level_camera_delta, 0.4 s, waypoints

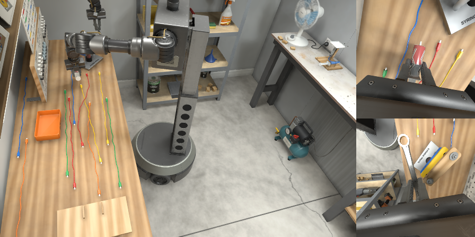R -421 938 1634, 0 100 0, -91 0 -41, 13. L -518 1128 1373, -8 98 17, 91 0 42, 27. Base. Camera 2050, 9 73 68, 99 -12 0

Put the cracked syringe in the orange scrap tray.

R500500499500500500494 L494482354499494499490 B500500500
